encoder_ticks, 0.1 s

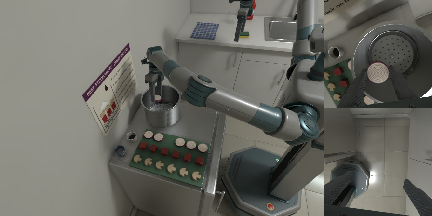R joints -15 131 39 109 -47 93 -140, 450 -355 342, 0 0 -100, 0 -100 0, 128. L joints 116 19 -118 62 -67 91 31, 746 218 191, 1 15 -99, -9 -99 -15, 53. Torso joints 621. Base. Camera 282 869 939, 38 -57 -73, -88 -48 -9
1877,3537,2497,3285,1514,3101,452,128,3371,2268,704,2755,1288,3079,2399,53,621,0,0,2048

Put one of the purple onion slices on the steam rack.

1876,3538,2497,3285,1514,3101,452,128,3347,2282,697,2783,1271,3046,2413,52,621,0,0,2048
